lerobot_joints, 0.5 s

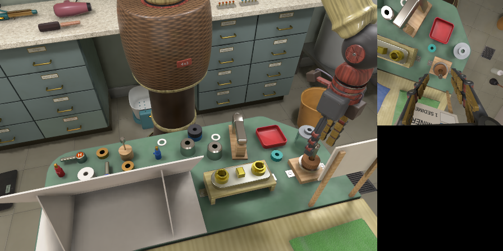R joints -13 48 23 62 -1 47 0, 743 162 127, 0 -1 -100, -22 97 -1, 62. Torso joints 402. Base. Camera 1041 -315 682, -65 25 -72, 39 92 -3
{"j1.pos": -12.9, "j2.pos": 47.9, "j3.pos": 22.8, "j4.pos": 61.7, "j5.pos": -0.5, "j6.pos": 47.5, "j7.pos": 0.3, "grip.pos": 47, "t1.pos": 402.3, "forward.pos": 0.0, "left.pos": 0.0, "turn_left.pos": 0.0}

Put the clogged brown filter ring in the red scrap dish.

{"j1.pos": -12.8, "j2.pos": 52.4, "j3.pos": 23.9, "j4.pos": 59.6, "j5.pos": -0.6, "j6.pos": 43.4, "j7.pos": 0.3, "grip.pos": 47, "t1.pos": 402.3, "forward.pos": 0.2, "left.pos": 0.1, "turn_left.pos": 0.0}
